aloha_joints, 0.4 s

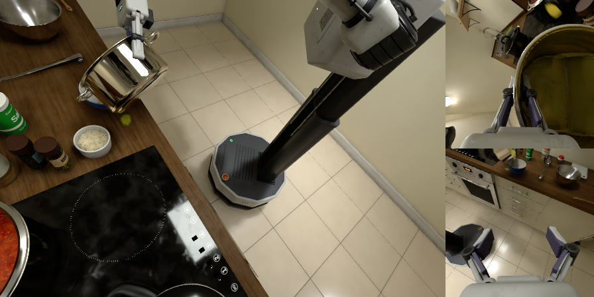R joints 148 56 107 16 -38 57, 526 -345 277, 32 76 -57, 94 -30 12, 96. L joints 110 -9 61 -51 -96 -108, 608 346 272, -38 85 -36, 49 -14 -86, 6. Torso joints 830. Camera 420 767 626, -13 -54 -83, -96 -15 25
[1.918, -0.158, 1.059, -0.883, -1.683, -1.885, 0.06, 2.574, 0.975, 1.866, 0.276, -0.669, 0.999, 1.00, 0.830]

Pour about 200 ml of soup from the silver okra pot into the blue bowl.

[1.895, -0.162, 1.008, -0.897, -1.724, -1.929, 0.00, 2.578, 0.980, 1.868, 0.268, -0.668, 1.004, 1.00, 0.831]
